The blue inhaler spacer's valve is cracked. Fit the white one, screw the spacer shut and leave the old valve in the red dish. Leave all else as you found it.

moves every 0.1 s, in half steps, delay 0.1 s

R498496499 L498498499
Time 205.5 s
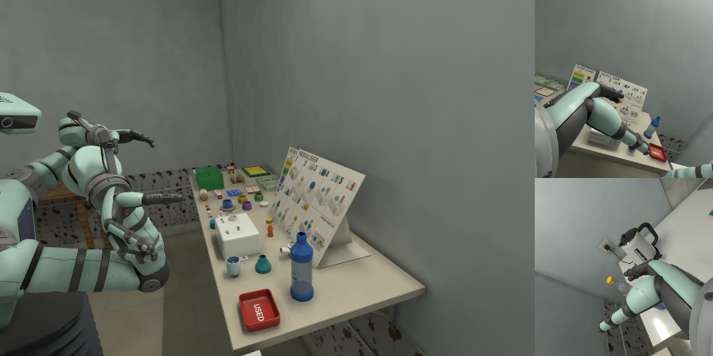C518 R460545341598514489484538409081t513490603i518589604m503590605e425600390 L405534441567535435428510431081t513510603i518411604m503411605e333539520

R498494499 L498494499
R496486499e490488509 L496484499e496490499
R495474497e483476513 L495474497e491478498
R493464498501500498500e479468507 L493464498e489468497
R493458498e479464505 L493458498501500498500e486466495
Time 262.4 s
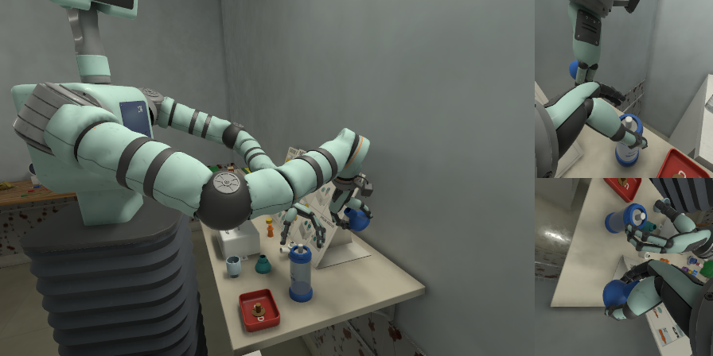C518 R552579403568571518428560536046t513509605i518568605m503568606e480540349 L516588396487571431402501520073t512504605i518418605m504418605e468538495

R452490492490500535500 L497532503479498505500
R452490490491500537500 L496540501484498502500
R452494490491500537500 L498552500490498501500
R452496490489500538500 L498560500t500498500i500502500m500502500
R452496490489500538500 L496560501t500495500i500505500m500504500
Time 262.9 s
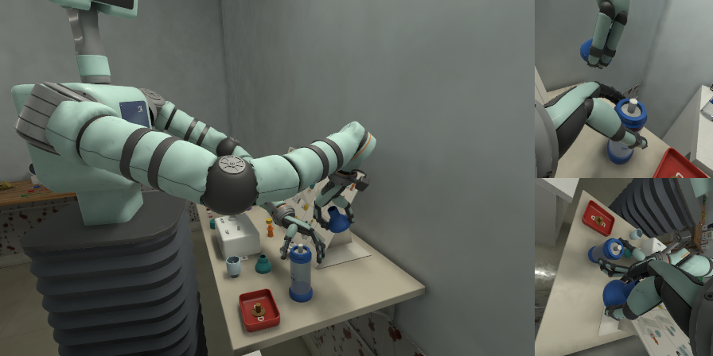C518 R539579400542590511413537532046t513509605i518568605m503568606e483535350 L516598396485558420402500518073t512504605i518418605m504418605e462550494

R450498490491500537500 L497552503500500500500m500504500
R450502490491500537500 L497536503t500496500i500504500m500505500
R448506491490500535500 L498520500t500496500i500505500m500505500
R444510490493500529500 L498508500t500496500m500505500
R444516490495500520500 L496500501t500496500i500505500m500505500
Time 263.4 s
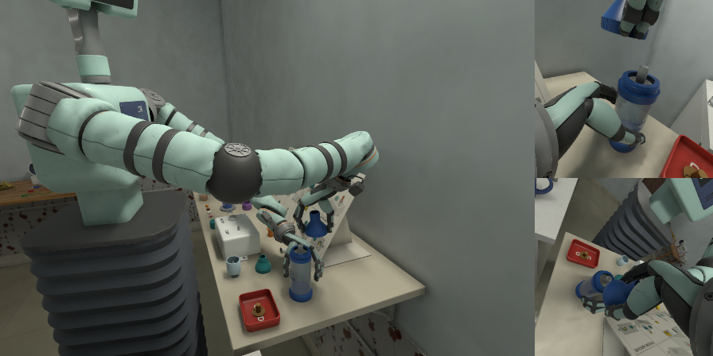C518 R525580397509600502405508530046t513509605i518568605m503568606e484531352 L516611396485557419402500518061t513498605i518424605m504424605e460554488

R454516491 L496498501t500496500i500505500m500505500
R467512494499500504500 Lt500496500i500505500m500505500
R483504498 Lt500496500i500505500m500505500
Lt500496500i500505500m500505500
R497498503 Lt500501500i500500499m500502500
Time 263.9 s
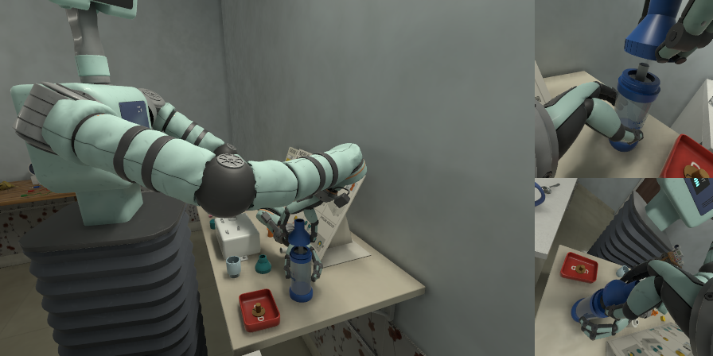C518 R515584395500600500404500530046t513509605i518568605m503568606e482534346 L516612396485557419402500518049t513493605i518432605m504431606e460554488

Rt501528494 Lt501490499i500505499m500503499
Lt501479497i500512498m500505498
Lt502470495i499517498m500508498
L496498501t502473495i499517497m500509498
Lt502472494i499519497m500512498
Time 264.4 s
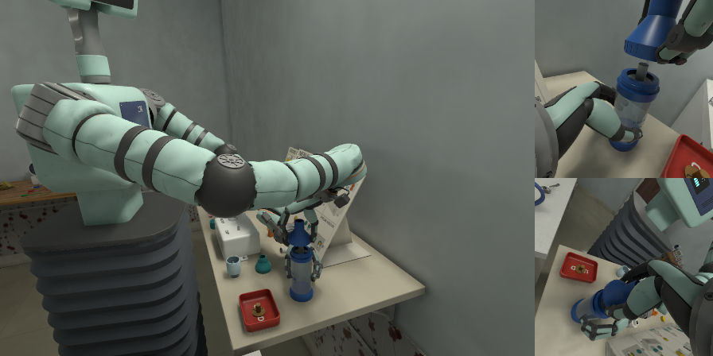C518 R515584395500600500404500530046t513509605i518568605m503568606e482534346 L516612396485557419402500518045t513491604i518433605m504432605e460554488

hold
hold
L496500501i499519496
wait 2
R502500500t500527494
R504506501t500525495i500485498m500490498 L496498501
R502514501t500524496i500486498
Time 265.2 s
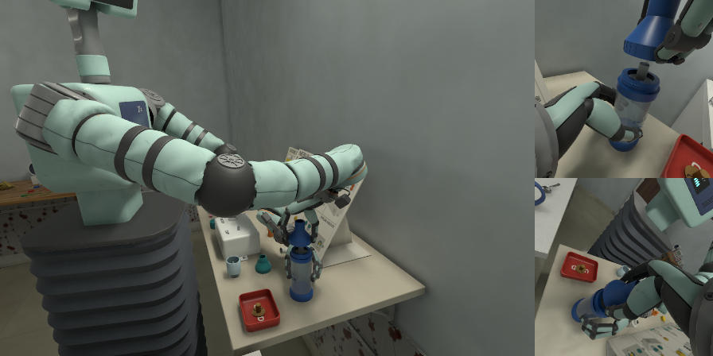C518 R515585395500600500404500529046t513509605i518568605m503569606e482534347 L516612396485557419402500518045t513490605i518434605m504433605e460554487

R500518500t501523496
R498516500t501522496i499487498m500491498
R496512501
R496510501t502521497
R498510500i499488498
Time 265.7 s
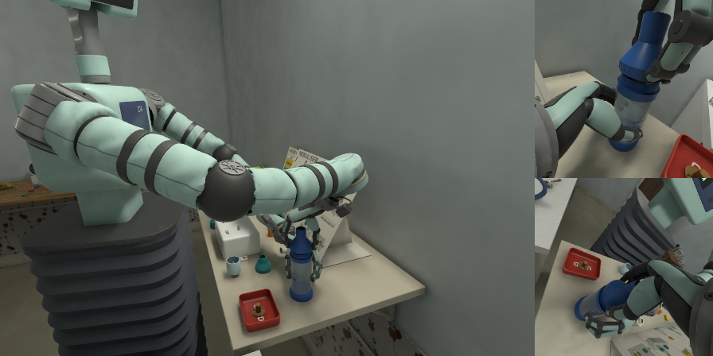C518 R516589395500600500404500530047t512509604i518568605m503569606e481537348 L516612396485557419402500518045t513491605i518434605m504433605e460554487

R499506502
R499504502
R498504500
R496502501500508498500
R496500501500546498500
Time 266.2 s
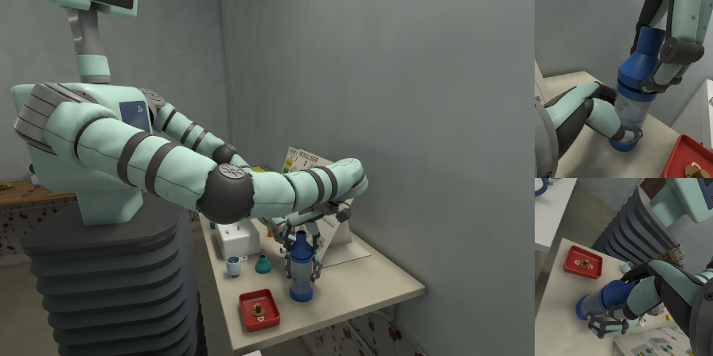C518 R516592395500600500405500530047t513509604i518568605m503569605e481538349 L516612396485557419402500518045t513490605i518434605m504433605e460554487

R496500501500588500500 Lt500472494
R498500499500606500500t500520497
R498500499500610500500m501492499e443534424
R498500499502610500500
R498500500501610498500
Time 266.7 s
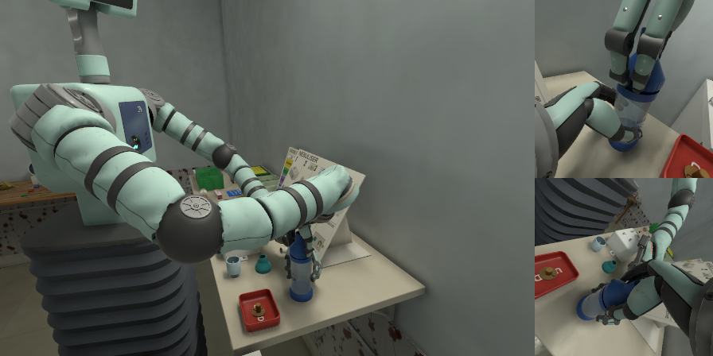C518 R515592395500600499460501591047t512509604i518568605m503569605e472544333 L516612396485557419402500518045t513490605i518434605m504433605e460554487

R498500500500610498500
R498500500500610500500e451512455
R496500501502610500500
R497502503502610500500e467530492
R497500503500608500500
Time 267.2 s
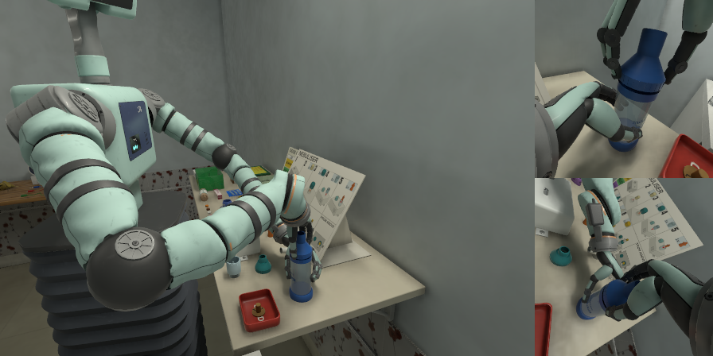C518 R515592395500600500558501581047t512509604i518568605m503569605e458548319 L516612395485557419402500518045t513491605i518434605m504433605e460554487

R499500502500610500500
R499500502500612498500e492568566
R499500502498612499500
R499500502498610499500t502520497
R499500502498602500500t502515498i499491499m500493499
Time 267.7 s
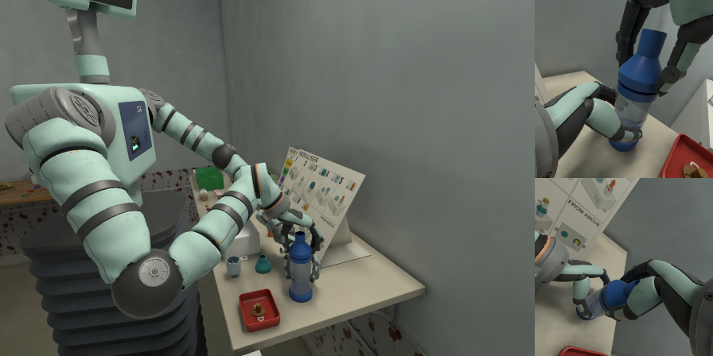C518 R515592396500600501600500492047t512509604i518568605m503569605e455563332 L516612395485557419402500518045t513491605i518434605m504433605e460554487

R497500503498564500500t500505500i500497500m500498500
R495500503498524499500t499500500i500501500m500501500
Rt499499500i500501500m500501500
Rt500498500i500501500m500501500
Rt500497500i500501500m500502500
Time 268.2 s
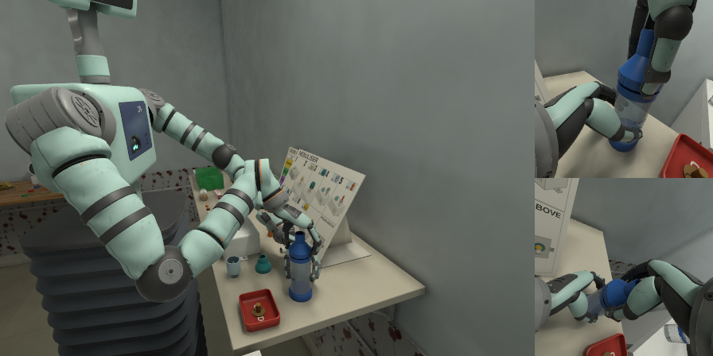C518 R515592396500600500589500454050t512508604i518571605m503571606e452573350 L516612396485557419402500518045t513491605i518434605m504433605e460554487

R498498500t500494500i500505500m500505500
Rt500494500i499506500m500507500
Rt500496500m500504500
Ri500502500m500501500
hold
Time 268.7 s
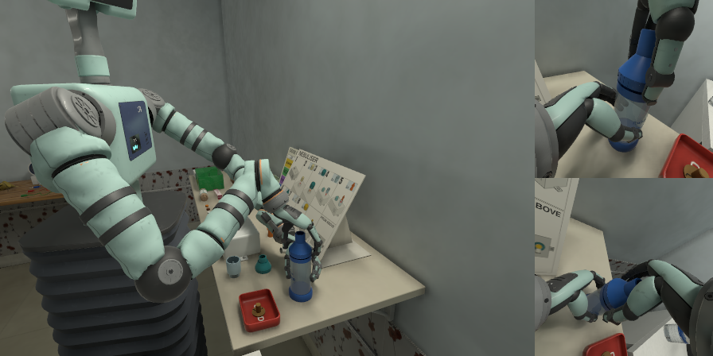C518 R515593396500600500589500454062t512502604i518577605m503578606e452573350 L516612396485557419402500518045t513491605i518434605m504433605e460554487

R500496500
R500494500
R500494498
R500496498500490500500
R500496500500452500500
R498496500500414500500
R496498499500396502500
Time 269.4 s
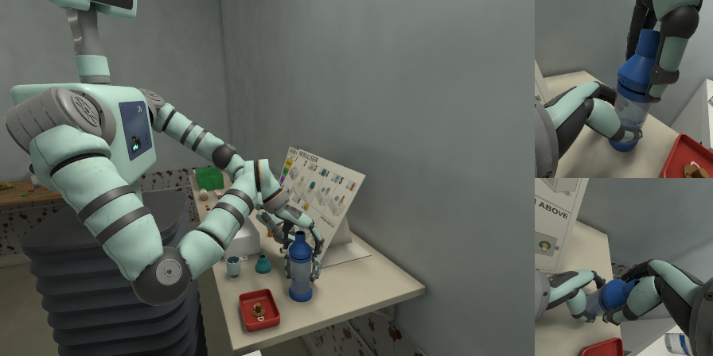C518 R516592396500600500595500469063t512502604i518577605m503577606e454570343 L516612396485557419402500518045t513491605i518434605m504433605e460554487

R498496499500390502500
R498496500502390501500
R497496503502390501500
R499494502502390500500
R500496500502390500500
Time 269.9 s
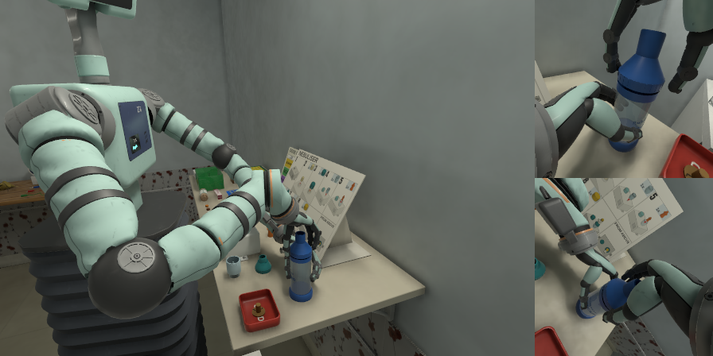C518 R515592396499600499577501564063t512502604i518577605m503577606e457551320 L516612396485557419402500518045t512491605i518434605m504433605e460554487

R500496500502390501500e536476518
R498494500502392501500
R497494503502392501500
R499496502500390502500
R499496502500390500500
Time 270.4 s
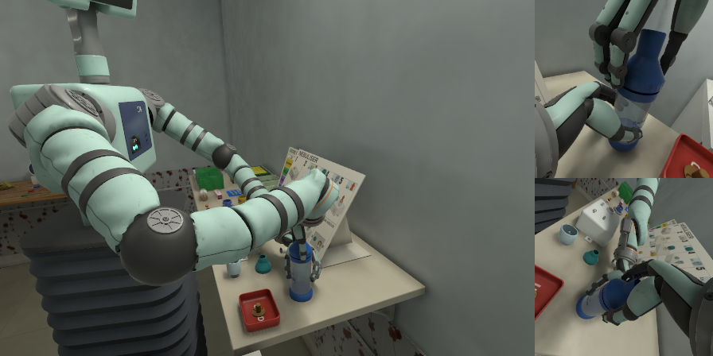C518 R515592395500600500484500599063t512502604i518577605m503577606e467544326 L516612396485557419402500518045t513491605i518434605m504433605e460554487

R497496503500390500500t501503500i500496500m500497499
R496496501498390500500t501505500i500493500m500495499
R498496500498398500500m500495500
R498496500498436500500t500505500i500494500m500495500
Rt500501500i500494500m500495500
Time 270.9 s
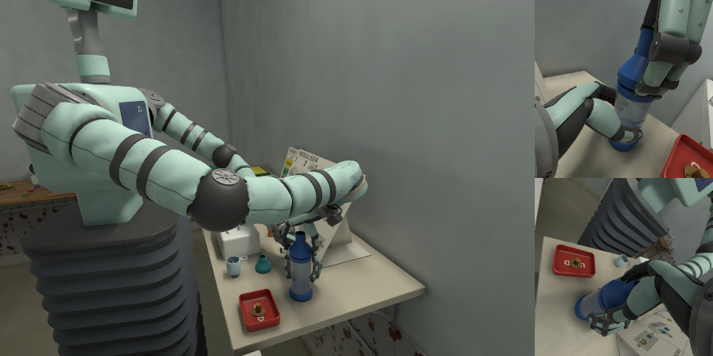C518 R515592395500600501408500539054t513505604i518571605m503573605e480538347 L516612396485557419402500518045t513491605i518434605m504433605e460554487

Rt499500500i500494500m500495500
Ri499500500m500495500
Rm500495500
Rt500508500i500496500m500499500
R500498502t501516499i500490499m500497499
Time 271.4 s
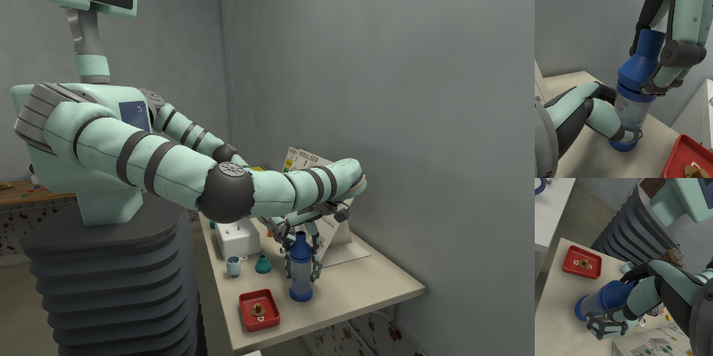C518 R515592395500600500405500530051t512505604i518569605m503568605e481537349 L516612396485557419402500518045t513491605i518434605m504433605e460554487

Rt502522498i500486499m501495499
Rt501520498m501493499
R498498500t501520498i499485498m500492499
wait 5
R498498500500508500500
R498498500500546498500
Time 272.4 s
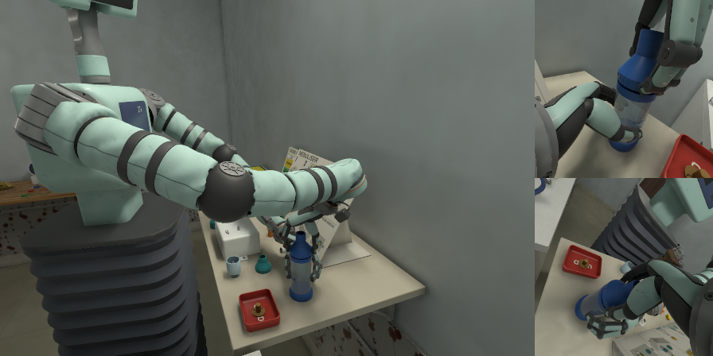C518 R515592395500600500405500531047t513508605i518568605m503568605e481537349 L516612396485557419402500518045t512491605i518434605m504433605e460554487

R498498500500586498500
R498500500500604500500
R500500500502610500500
R500498500502610500500
R500500500500610500500
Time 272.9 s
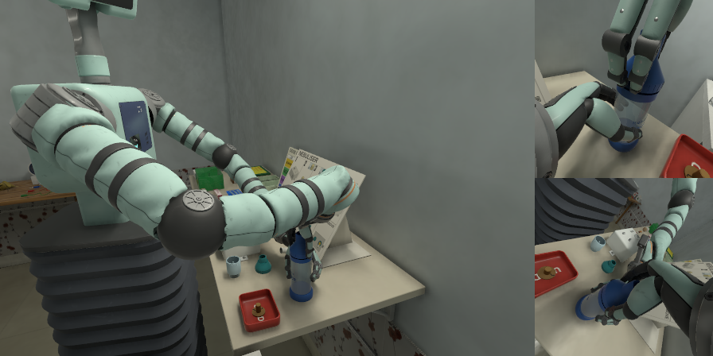C518 R515592396500600499460501591047t513508605i518568605m503568605e473542333 L516612396485557419402500518045t512491605i518434605m504433605e460554487

R500500500500610500500e446512442
R498500500500610498500
R498500500500610498500e463510468
R498500500501610498500
R500500502501610498500
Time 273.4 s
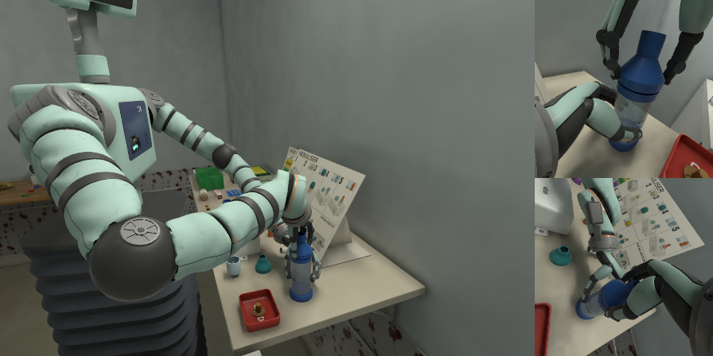C518 R516592395499600499558501581047t513508605i518568605m503568605e460545319 L516612395485557419402500518045t513491605i518434605m504433605e460554487

R500500502500610500500
R500500500500610500500e496566559
R500500500500610498500
R498500500498610499500
R498498500498604499500t501516499i500489499m501495499
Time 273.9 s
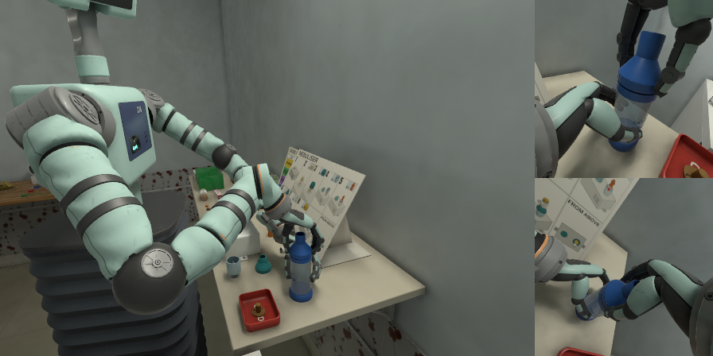C518 R516592395500600501600501492047t513507605i518567605m503567605e457559330 L516612395485557419402500518045t512491605i518434605m504433605e460554487

R499498502498566499500t500505500i500496500m500498500
Rt500499500i500501500m500501500
R496498501498504500500t500499500i500502500m500502500
Rt500499500i500502500m500502500
Rt500498500i500502500m500502500
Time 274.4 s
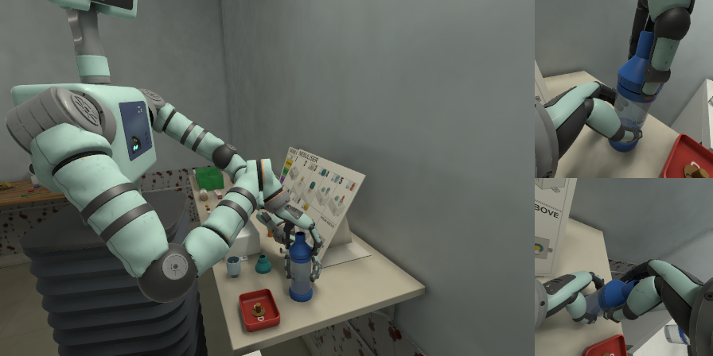C518 R516592395500600500589500454051t513505605i518569605m503569605e456570346 L516612396485557419402500518045t512491605i518434605m504433605e460554487

R498498500500490500500t500495500i500507500m500507500
R499498502500452500500m500507500
R499498502500412500500t500498500
R498496499500394500500
R496496499500390500500
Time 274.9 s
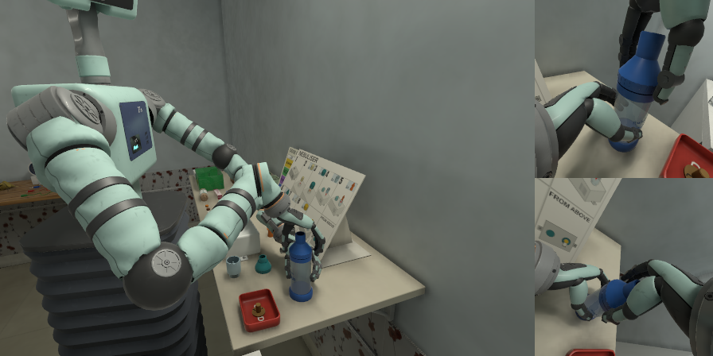C518 R516593396500600499600500497062t513501605i518576605m503576605e457562334 L516612396485557419402500518045t512491605i518434605m504433605e460554487

R496496501502390500500
R499494502502390501500
R499494502502390501500
R500494500502392500500
R500494500502392500500
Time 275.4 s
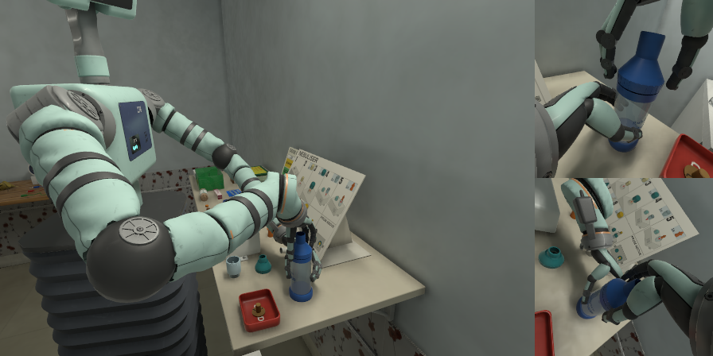C518 R515593395500600499553501584062t513501605i518577605m503576605e460544318 L516612396485557419402500518045t512491605i518434605m504433605e460554487

R499494502502390501500e540496542
R499494502502390501500
R497496503500390502500
R497496503500390500500
R497494503500390500500t500501500i500498500m501497500
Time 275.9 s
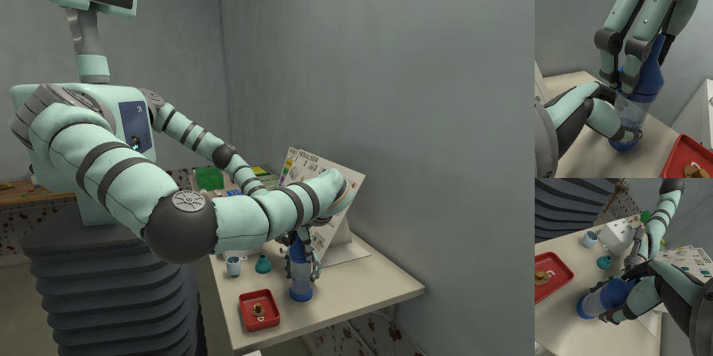C518 R515593395500600500455500589062t513501605i518577605m503576605e471541329 L516612396485557419402500518045t512491605i518434605m504433605e460554487

R499494502500390500500t500504500i500496500m501495500
R499496502498398500500i500496500
R499496502498436500500i500496500m500495500
R498496500498476500500t500503500i500496500m500495500
Rt500503500i500495500m500495500
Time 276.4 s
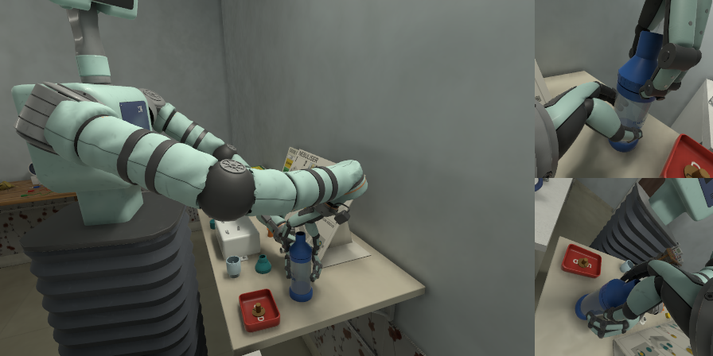C518 R516593395500600501405500532055t513505605i518573605m504572605e481537349 L516612396485557419402500518045t512491605i518434605m504433605e460554487

Rt500503500i500495500m499500500
Rt500503500i500500499m500501500
R499496502500508498500t500505500i500497500m500497500
R499496502500546498500t500513499i500492499m500493499
R497496503500588500500t501518498i499487499m500491498
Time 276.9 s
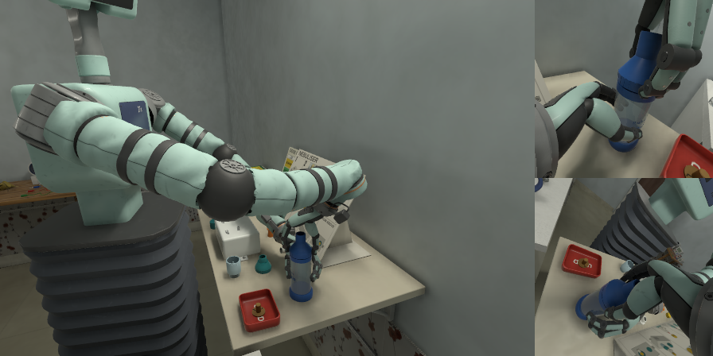C518 R515593395500600500405500532051t513507605i518570605m503570606e482537349 L516612396485557419402500518045t512491605i518434605m504433605e460554487

R498496500500606500500t501518498
R498498499502610500500t501520497i499486498m501491498
R498496500502610500500
R499496502502610500500
R500498502502610500500
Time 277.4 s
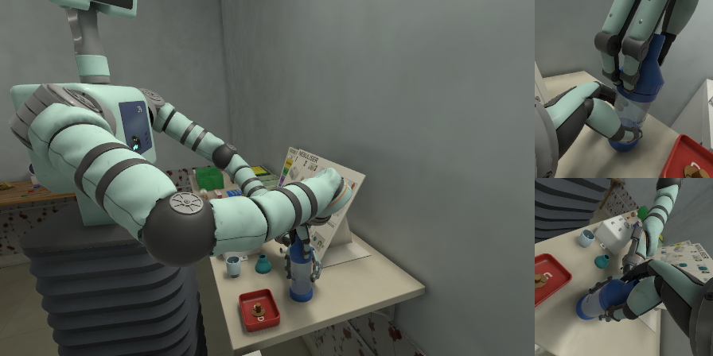C518 R515593395500600499479501598047t513509605i518568605m504569605e470541328 L516612395485557419402500518045t512491605i518434605m504433605e460554487

R500496502502610500500
R499498502500610498500
R497498503500610498500e475524490
R499496502502610500500
R500496502501610498500
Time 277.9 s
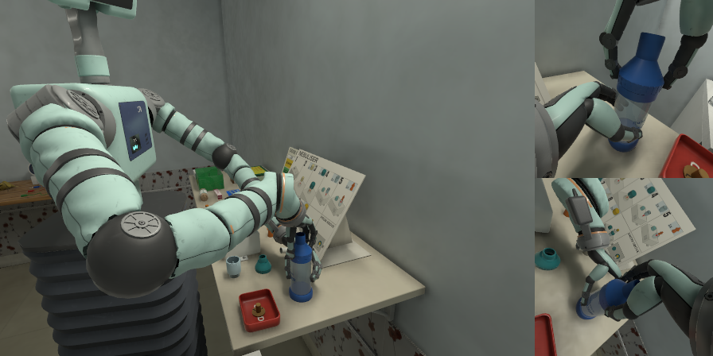C518 R515593396499600499574501568047t513508605i518568605m504569605e460542318 L516612395485557419402500518045t513491605i518434605m504433605e460554487

R500496500500604498500
R500496502500594498500
R500496502500582498500
R498496500498570499500
R498496500498554499500t505520498i499488499
